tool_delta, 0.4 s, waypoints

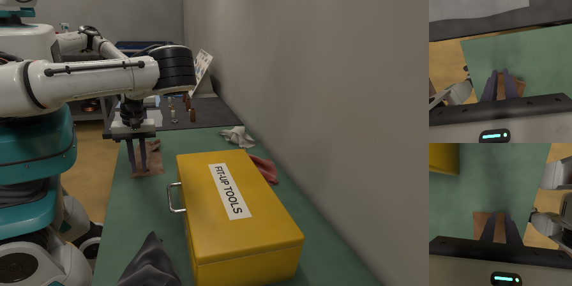R -242 470 707, 0 100 -1, -97 0 -24, 22. L -300 468 979, -1 100 1, 97 0 24, 16. Base. Camera 511, 1 46 89, 100 -3 0

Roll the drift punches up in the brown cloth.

R464500483500500500553 L453496483500500500558 B500500500
